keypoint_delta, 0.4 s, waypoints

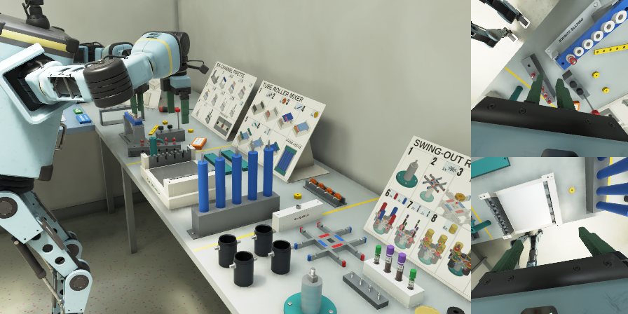R -174 415 1353, 0 100 0, 45 0 -89, 110. L -397 538 1823, -1 100 0, 48 0 88, 26. Base. Camera 1508, 0 38 93, 100 0 0

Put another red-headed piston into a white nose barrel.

R500500500500500500500500500 L518537448475499507524500496 B500500500
